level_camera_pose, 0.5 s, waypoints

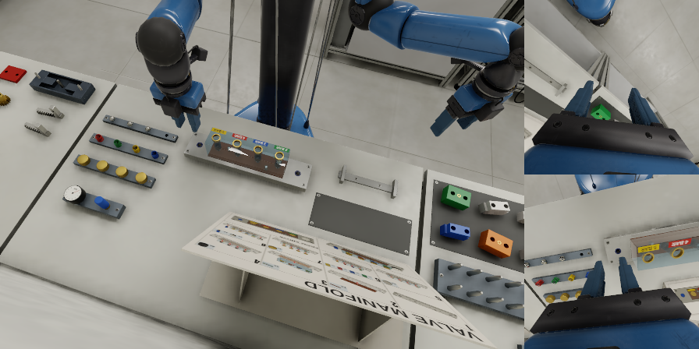R -153 579 416, 1 100 0, 96 -1 -30, 28. L 461 568 414, 0 100 0, 95 0 30, 64. Base. Camera 1534, 3 90 44, 100 -3 0
R462645354501600500596499470028 L615642353500600500595500530064 B500500500

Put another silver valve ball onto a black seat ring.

R434648363500600500595500470028
